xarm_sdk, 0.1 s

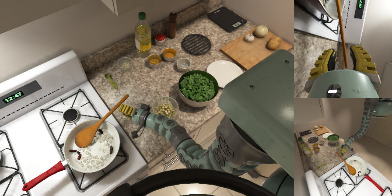R 679 81 106, 88 43 -20, 7 30 95, 36. Camera 225 259 935, 46 -30 -84, -58 -81 -2
arm.set_servo_cartesian([679.2, 81.3, 105.9, 101.7, 13.8, 118.6])
arm.set_gripper_position(351)

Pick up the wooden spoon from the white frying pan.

arm.set_servo_cartesian([691.7, 87.2, 103.4, 101.8, 13.9, 118.7])
arm.set_gripper_position(337)
